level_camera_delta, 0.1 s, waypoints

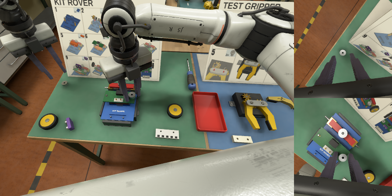R -53 389 276, 0 100 -1, 86 0 50, 33. L -360 389 387, 0 100 0, 75 0 66, 43. Base. Head -11 56. Camera 468, 0 83 56, 100 0 0

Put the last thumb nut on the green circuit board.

R500499500500422500500 L500500500 B500500500 E502500
